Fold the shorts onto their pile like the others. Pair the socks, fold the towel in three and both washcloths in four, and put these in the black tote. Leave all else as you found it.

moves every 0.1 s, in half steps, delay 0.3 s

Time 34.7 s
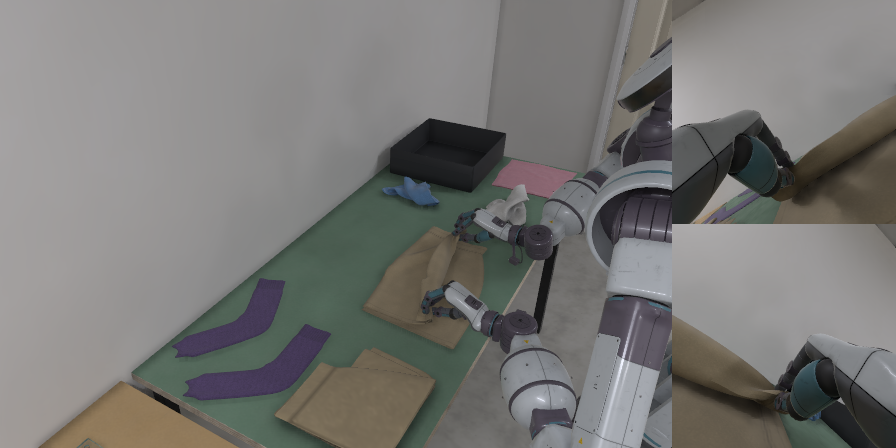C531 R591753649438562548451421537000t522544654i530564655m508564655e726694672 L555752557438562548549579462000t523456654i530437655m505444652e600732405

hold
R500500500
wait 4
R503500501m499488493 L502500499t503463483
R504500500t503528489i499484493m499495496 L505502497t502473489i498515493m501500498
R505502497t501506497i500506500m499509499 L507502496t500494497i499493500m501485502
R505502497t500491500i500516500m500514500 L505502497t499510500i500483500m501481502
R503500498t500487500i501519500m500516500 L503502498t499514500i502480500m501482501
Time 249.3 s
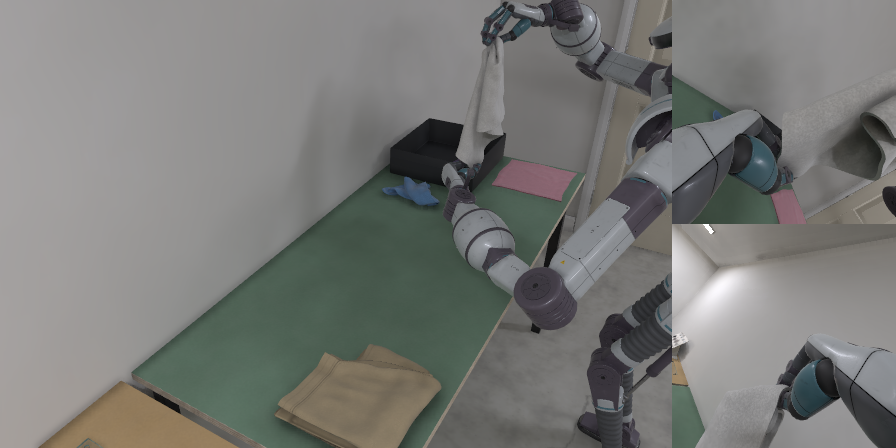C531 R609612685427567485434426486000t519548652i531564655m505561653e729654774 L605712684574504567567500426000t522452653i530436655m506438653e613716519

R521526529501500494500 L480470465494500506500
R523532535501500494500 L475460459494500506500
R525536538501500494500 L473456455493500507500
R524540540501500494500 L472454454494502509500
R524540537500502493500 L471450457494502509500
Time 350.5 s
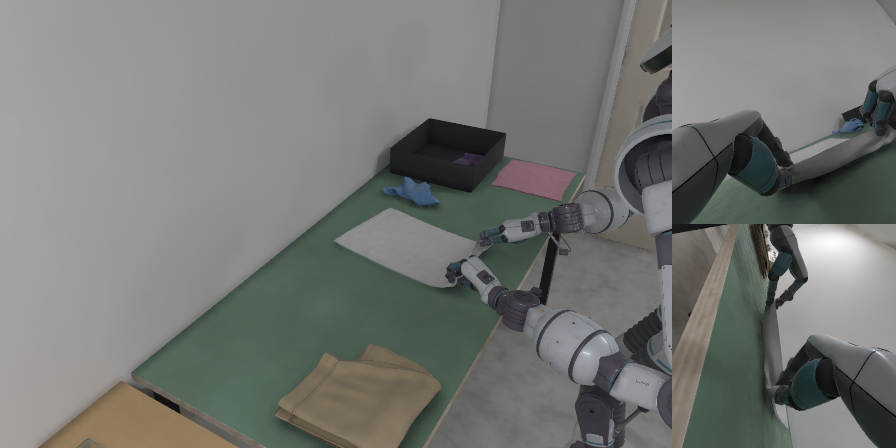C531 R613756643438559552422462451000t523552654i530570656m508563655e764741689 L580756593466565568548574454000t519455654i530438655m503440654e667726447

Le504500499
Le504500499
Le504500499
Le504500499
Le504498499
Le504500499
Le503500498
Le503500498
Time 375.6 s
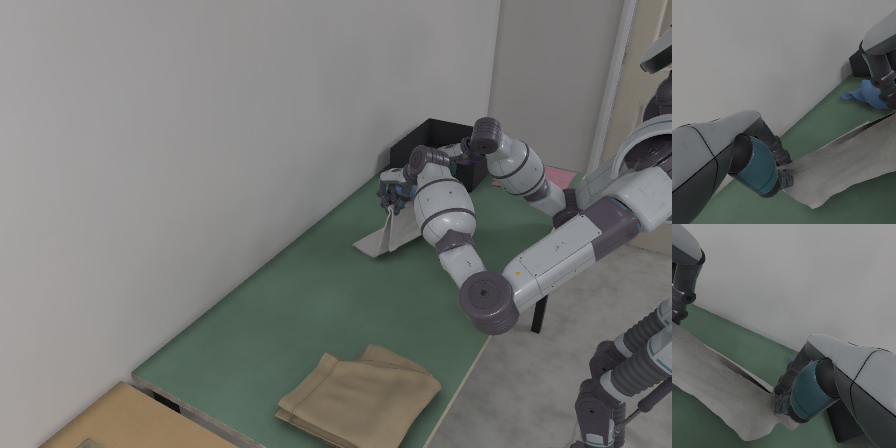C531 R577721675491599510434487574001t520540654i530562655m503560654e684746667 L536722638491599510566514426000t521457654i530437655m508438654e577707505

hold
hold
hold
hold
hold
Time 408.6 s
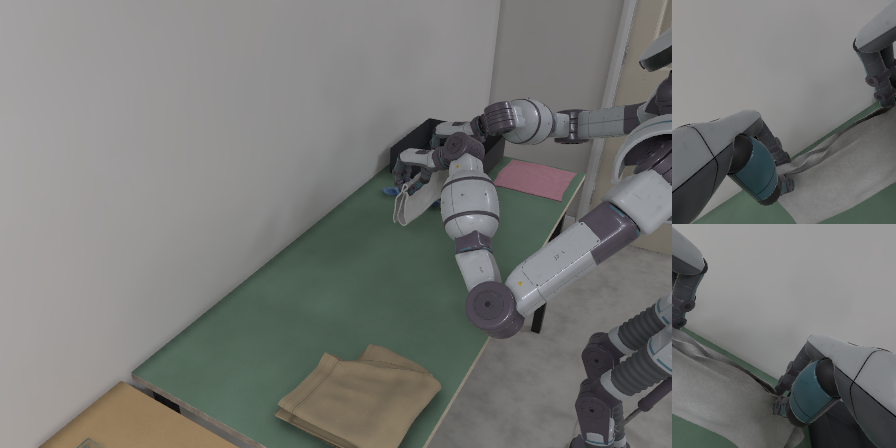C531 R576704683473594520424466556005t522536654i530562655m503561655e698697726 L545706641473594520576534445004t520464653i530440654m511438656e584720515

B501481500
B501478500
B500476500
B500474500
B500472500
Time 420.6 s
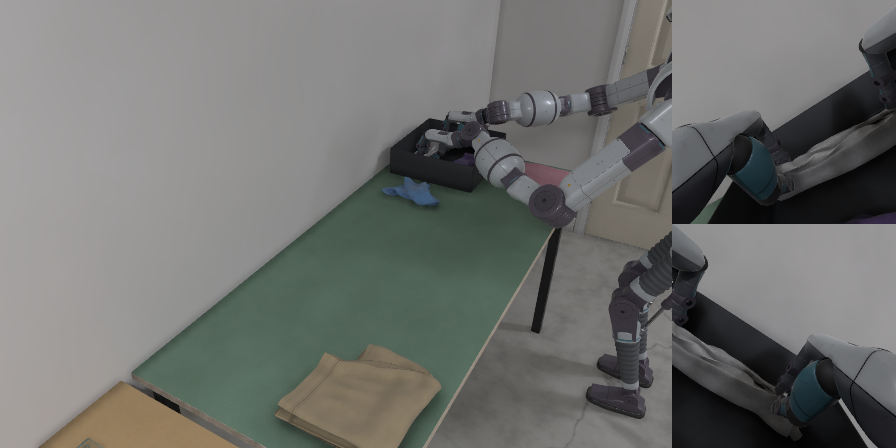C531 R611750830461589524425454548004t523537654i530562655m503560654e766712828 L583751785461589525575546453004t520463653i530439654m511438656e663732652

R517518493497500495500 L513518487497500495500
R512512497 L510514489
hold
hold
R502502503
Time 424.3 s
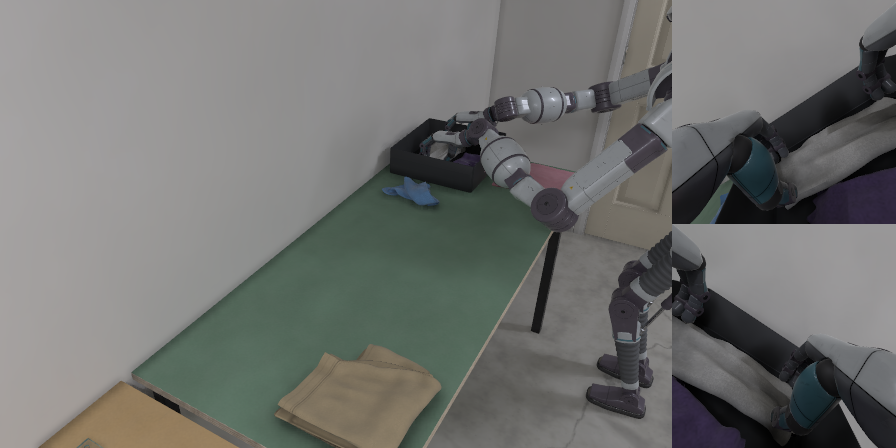C531 R620749824468593520422462550045t521525653i530591654m506591655e770709831 L591750779468593520578538450044t521474653i530410654m506410654e663732647

R503464498497500495500 L505464497497500495500e482480505
R502468499497500495500 L502468499498500497500
R500478500 L500478500498500497500
R500488500
hold
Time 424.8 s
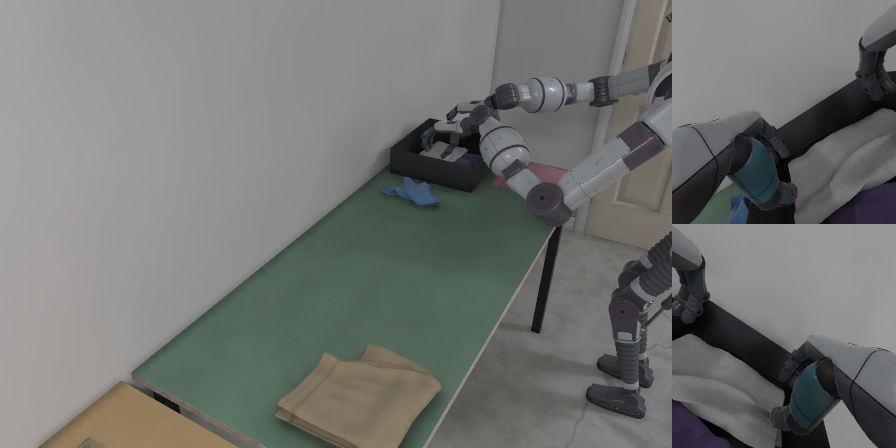C531 R621739824472595517420468551045t521525653i530591654m506591655e769704834 L592740778473595517580532449044t521474653i530410654m506410654e659728648

L500500500
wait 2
R497504502498500497500t500498500i500502500m500502500
R493510504496500493500
R490518507493500490500
R488524508492500488500
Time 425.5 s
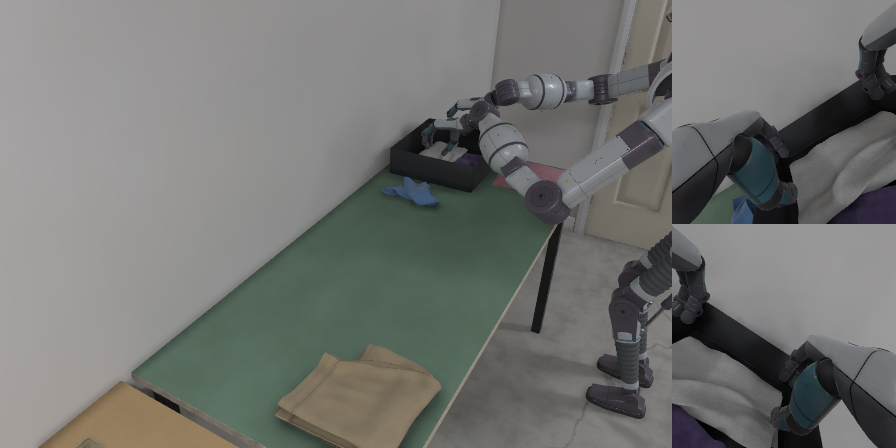C531 R622736824474595517420469551045t521525653i530591654m506591655e768703835 L592738778474595517580531449044t521474653i530410654m506410654e658727649

R488530510491500487500e475488498
R486536512490500485500
R486540512489500483500
R488546510489500483500
R490544511490500485500
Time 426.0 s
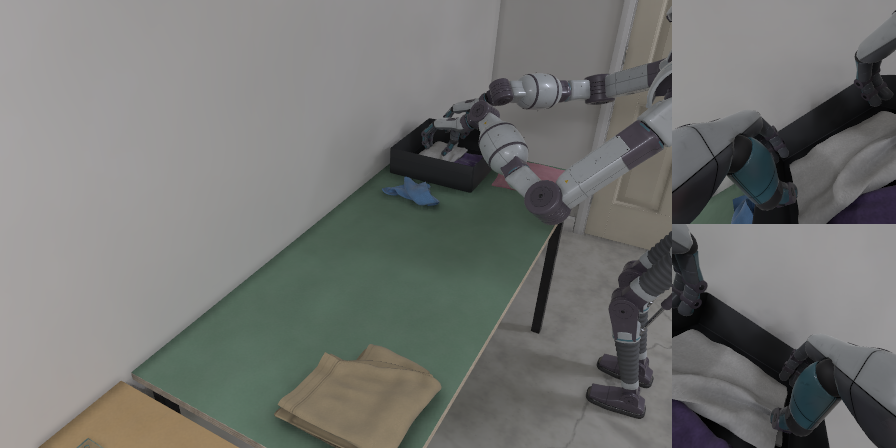C531 R619741825482598511418479552049t521524653i530593654m506592655e764701834 L592738778474595517580531449044t521474653i530410654m506410654e658727649

R493542507492500488500
R494536506495500492500
R495528503496500493500
R497516502
hold
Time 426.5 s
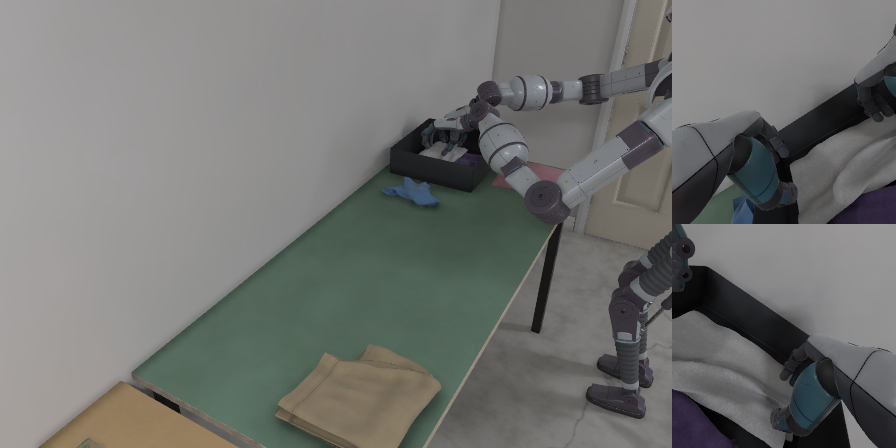C531 R617752827495600503416495553049t521524653i530593654m506593655e756701831 L592738778474595517580531449044t521474653i530410654m506410654e658727649

hold
hold
R500506500
R500510500
R500510500
hold
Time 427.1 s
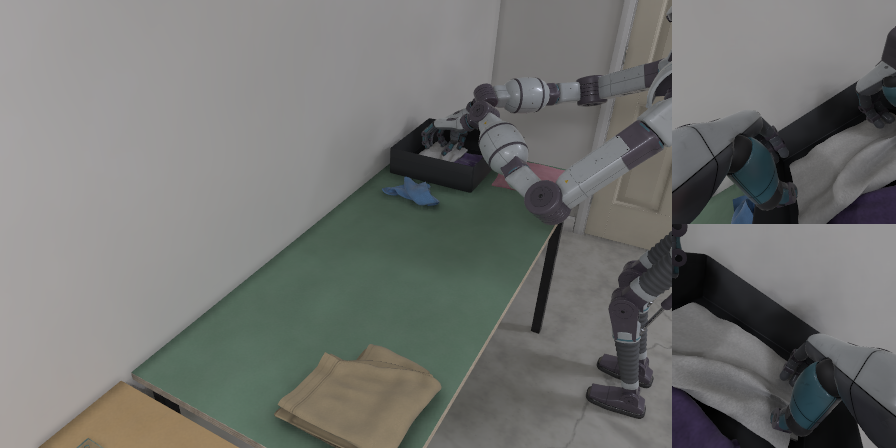C531 R617756828498600501416498554049t521524653i530593654m506593655e755702830 L592738778474595517580531449044t521474653i530410654m506410654e658727649

hold
hold
R500502500
R500504500
R500504500
hold
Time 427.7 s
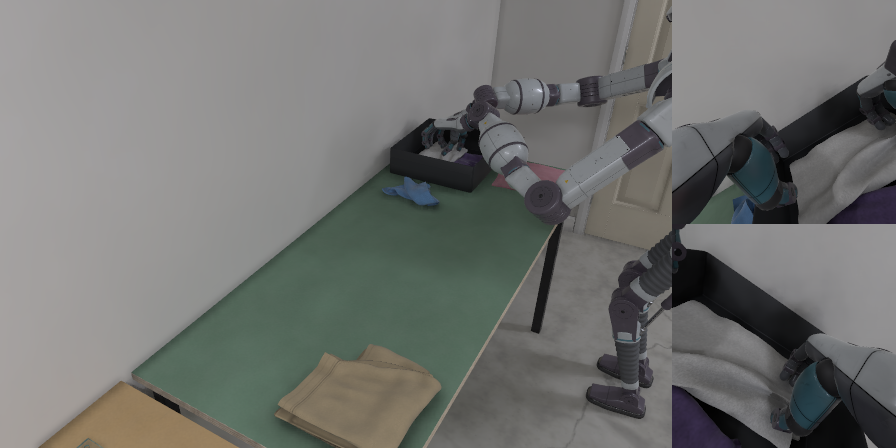C531 R617758828498600501416498554049t521524653i530593654m506593655e755702829 L592738778474595517580531449044t521474653i530410654m506410654e658727649

hold
R498502501t500498500i500502500m500502500
Rt500495500i500505500m500505500
R498502501t500491500i500508500m500509500
Rt500487500i500511500m500512500
Rt501487500i500509500m500512500
Rt501492500m500509500
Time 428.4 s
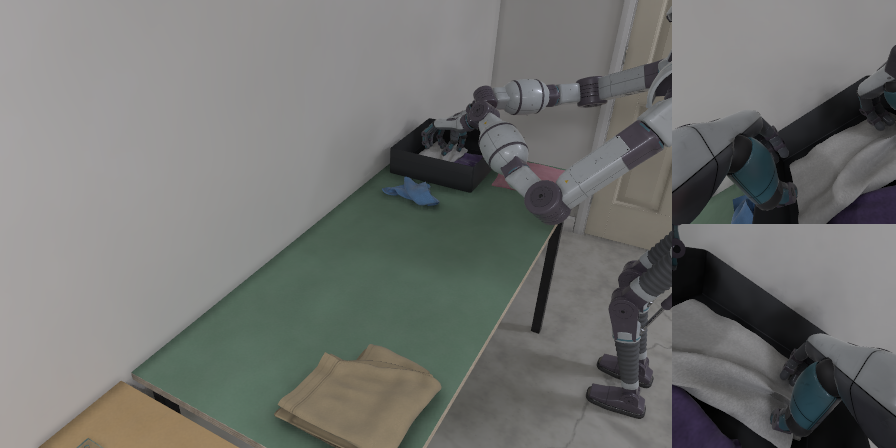C531 R616758828498600501416498554052t521522653i530594654m506594654e755702829 L592738778474595517580531449044t521474653i530410654m506410654e658727649

Rt500498500m500506500
hold
Rm500499500
Rt500501500m500497500
Rm500496500
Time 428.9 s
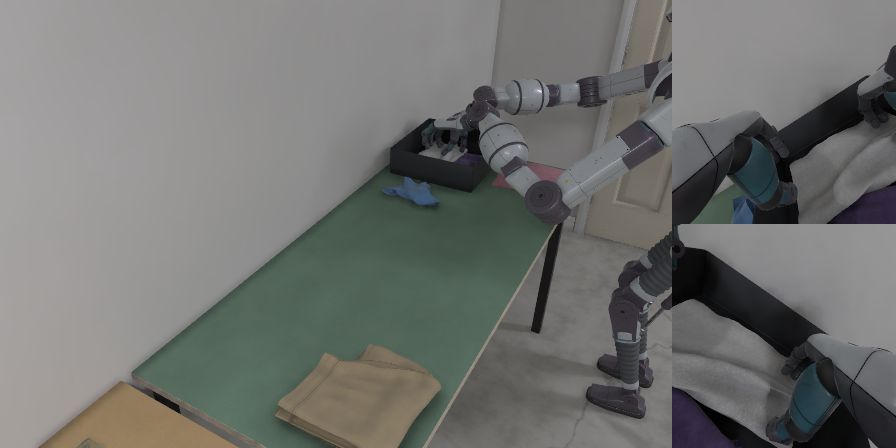C531 R616758828498600501416498554078t522509653i530605654m506609654e754702829 L592738778474595517580531449044t521474653i530410654m506410654e658727649

Rt500501500
Rm500498500
hold
Rt500501500
R498500501t500497500i500503500m500502500
R497502502t500493500i500507500m500507500
R495502503t500490500i500508500m500509500
R493502504t500491500m500506500e494492502
R493502504t500494500m500503500
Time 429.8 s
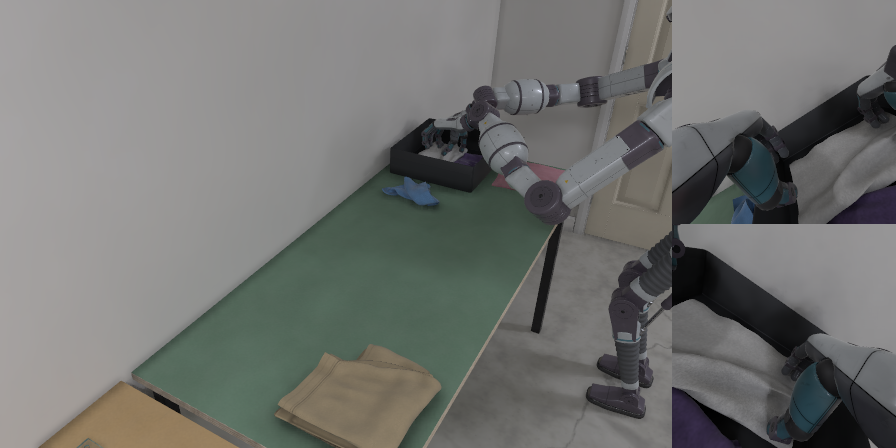C531 R616758828498600501416498554075t521510653i530606654m506606654e754702829 L592738778474595517580531449044t521474653i530410654m506410654e658727649

R493502504t500498500m500501500
R497504502t500502500
Rt500503500
Rt500504500i500497500m500499500
Rt500507501i500494501m500497500
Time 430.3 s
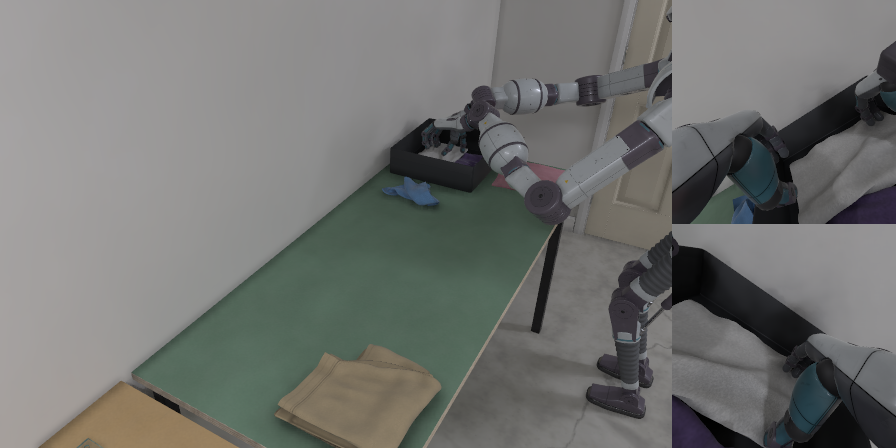C531 R615759829498600501416498554094t521499653i530613654m506614654e753701829 L592738778474595517580531449044t521474653i530410654m506410654e658727649

hold
Rt500504500i500496500m500497500
Rt501500500i500499500
Rt500499500
Ri500499500m500498500
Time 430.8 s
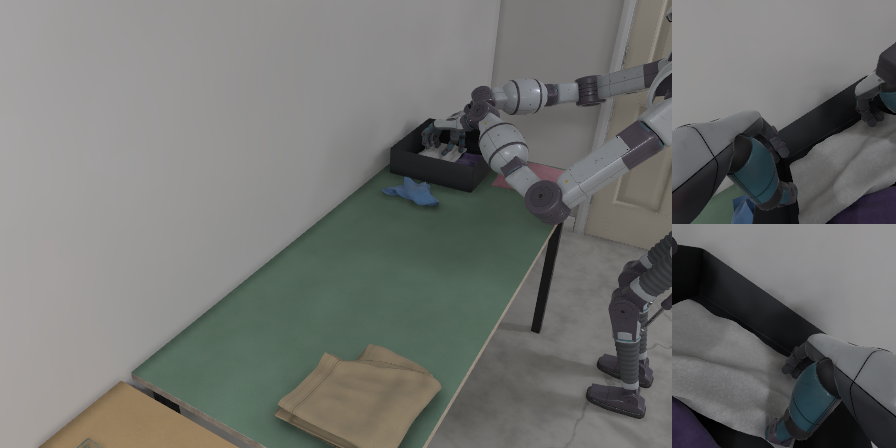C531 R614759829498600501416498554083t521507654i530608655m506611654e753701829 L592738778474595517580531449044t521474653i530410654m506410654e658727649

hold
R500498500
R500488500
R500476500
R502464499
R503458498501500502500t500499500i500504500m500502500
R507450496503500505500t500497500i500506500m500504500
R512448492505500508500i500506500m500504500
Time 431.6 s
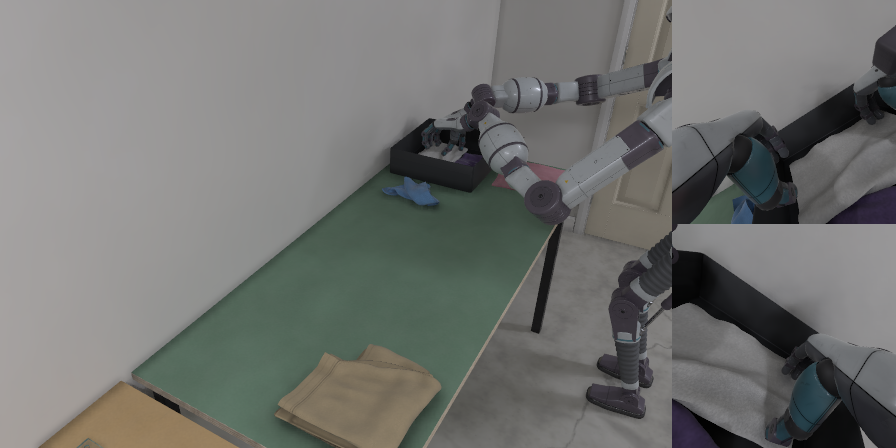C531 R615756829498600501416498553082t521506654i530607655m506609654e753701829 L592738778474595517580531449044t521474653i530410654m506410654e658727649

R518446491508500512500
R520452487508500512500e529490519
R522456486507500510500
R519462485505500508500
R517472489504500507500
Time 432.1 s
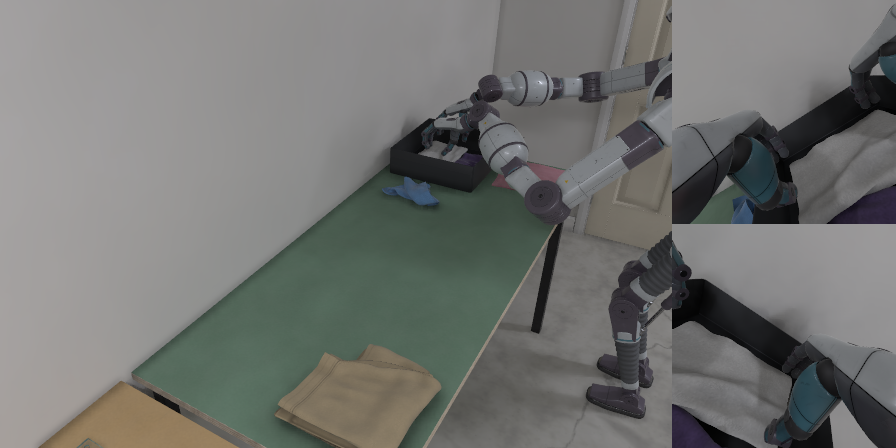C531 R617743827491599505416490553089t521503654i530613655m506613654e757699833 L592738778474595517580531449044t521474653i530410654m506410654e658727649

R512482492
hold
R502498499500500500500
hold
hold
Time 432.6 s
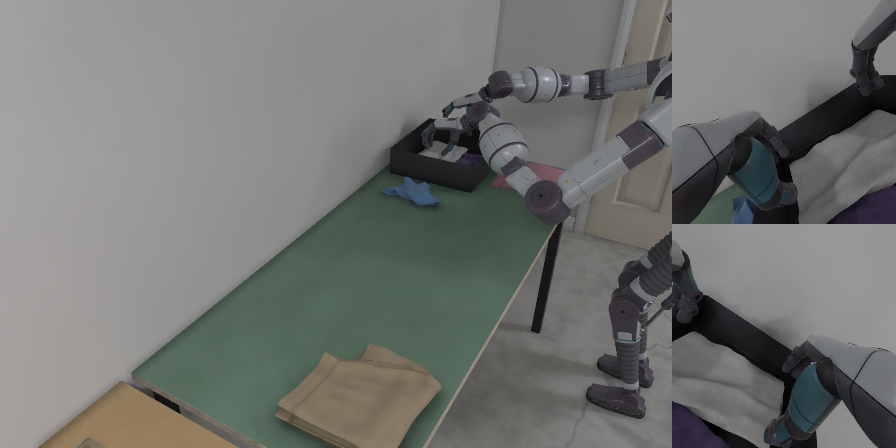C531 R621735825485598509417483553090t521503654i530613655m506613654e763698836 L592738778474595517580531449044t521474653i530410654m506410654e658727649

R511492495t500498500m500499500 L511488498498500497500t500501500i500499500m500499500
R526482488t500502500i500497500m500495500 L526476495496500493500t500505500i500495500m500495500
R543470481t500506500i500493500m500492500 L543460493493500490500t500508500i500492500m500492500
R558466476t500509500i500490500m500490500 L558456490492500488500t500508500i500492500m500492500
R570470471t500509500i500489500m500495500e549488523 L569460486491500487500
R577480468499500498500t500509500i500496500m500495500e555488522 L578474480491500487500i500498500m500498500
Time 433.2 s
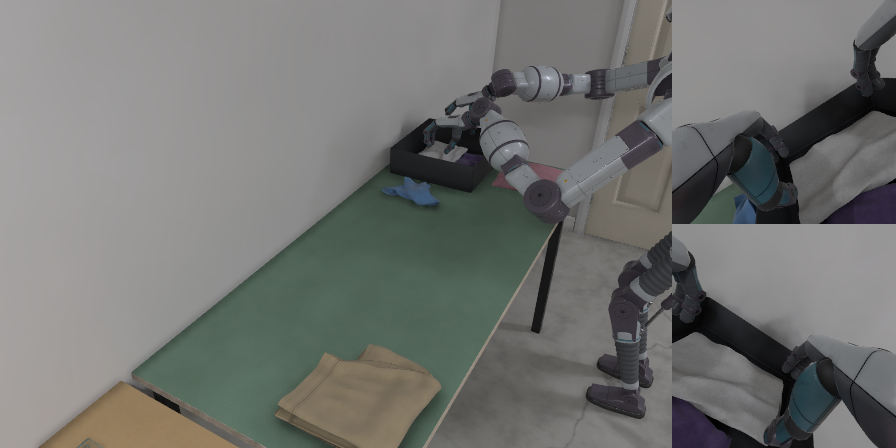C531 R624733823485598509417482553088t521503654i530612655m506610654e765697837 L595735777476596515581528449049t521477653i530407654m506407654e657726649

R582492465498500497500i500496500m500496500e558494519 L586490477491500489500
R586498463497500495500i500495500e558498515 L589496475493500493500
R589506461496500493500t500498500i500499500m500499500e559498514 L594504472496500493500
R588504464t500500499i500499500m500499500 L596504471497500495500
R588504464498500494500t500507499i500496499m500497499 L596504468497500495500e518518484
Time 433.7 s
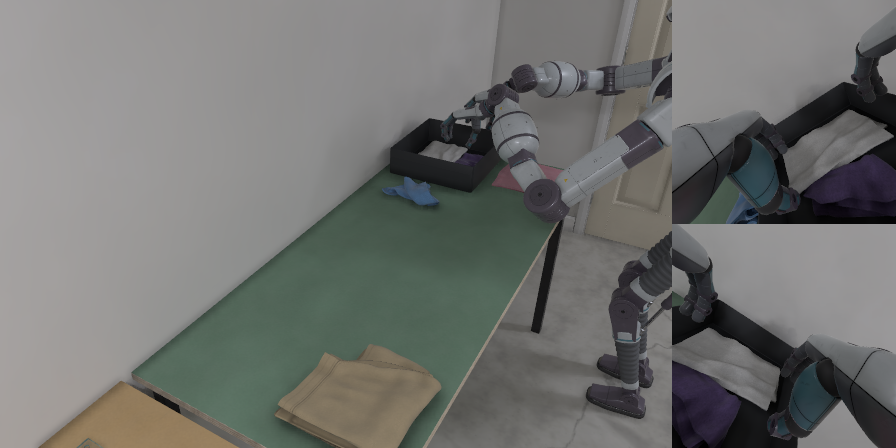C531 R643727816485598509417482553065t521516654i530601655m506601654e777695841 L614728773485598509583517447062t521483653i530401654m506401655e657726650

R589506461497500492500t501518498i500489499m500493499 L596508468494500494500e517518486
R585506459t500501500i500501500m499500500 L591506464e519518485
R582508458497500495500t500495501m500502501 L589510464495500496500e523520485
R580516457496500493500t499490501m500504501 L584514460496500493500e524522482
R577522457495500492500 L581520459495502492500e526522481
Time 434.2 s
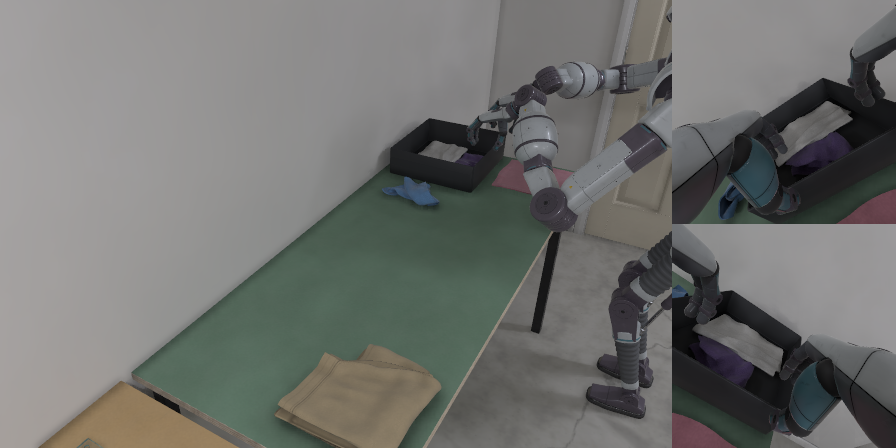C531 R665729806489599507416487553048t522525653i530592654m506595654e793695844 L638729765489599507584513447062t521483653i530401654m506401655e662731646

R574536456496500491500 L580534457495500492500e532526472
R572548457497500492500 L577548457495500492500e536528464
R566558459496498493500 L571560458494500494500e540528459
R560562463496500493500 L562564464494500494500e539526458
R548564471496500493500 L549564473496500493500e536520460
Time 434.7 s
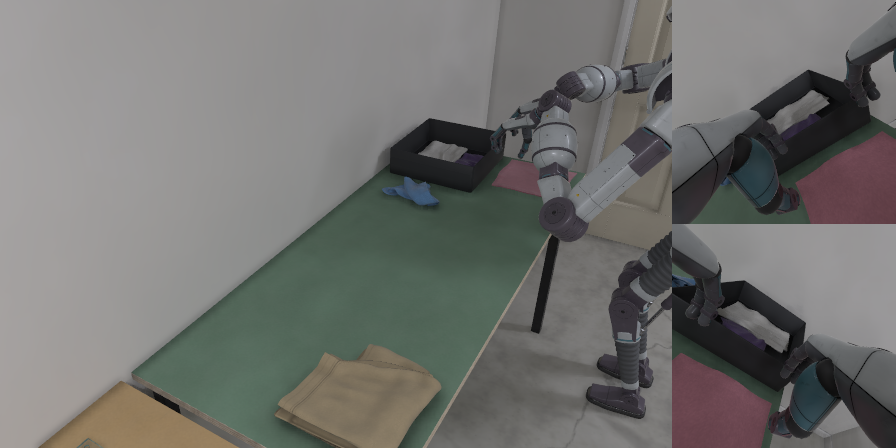C531 R685734795493600504416492554062t521517654i530599655m506599655e805695845 L659734755493600505584508447062t521483653i530401654m506401655e669737640

R536564479 L538566478
R525556486498500497500 L523558485498500497500
R517542489 L518544491
R508522495499500498500 L507522496
R503510498
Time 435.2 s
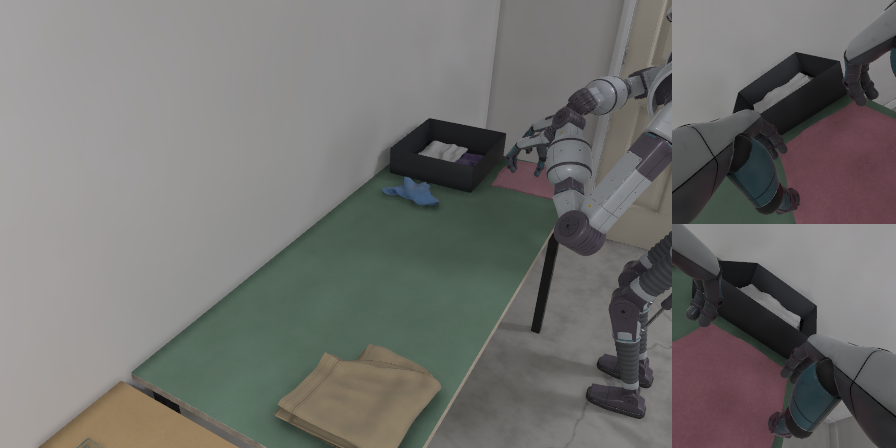C531 R698749788497600501416497554062t521516654i530599655m506599655e815699843 L672749747498600502584503447062t521483653i530401654m506401655e678743629

L500500500
hold
hold
R501514497 L501516497
R499526496 L501530497
